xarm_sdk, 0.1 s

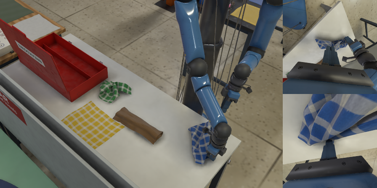R 565 -34 14, 0 0 -100, -72 70 0, 0. L 381 18 171, 29 -26 -92, 96 2 29, 2. Base. Camera 1374 -416 1305, -69 1 -72, -1 100 3
right.set_servo_cartesian([565.5, -33.9, 14.2, 179.9, -0.2, -134.2])
right.set_gripper_position(0)
left.set_servo_cartesian([381.4, 17.7, 171.0, 162.3, 14.5, 86.7])
left.set_gripper_position(20)
base.move(0.0, 0.0, 0.0)

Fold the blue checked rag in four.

right.set_servo_cartesian([565.7, -34.5, 11.9, 180.0, 0.0, -134.1])
right.set_gripper_position(35)
left.set_servo_cartesian([382.1, 17.6, 171.4, 162.3, 14.6, 86.6])
left.set_gripper_position(0)
base.move(-0.1, -0.1, 0.0)
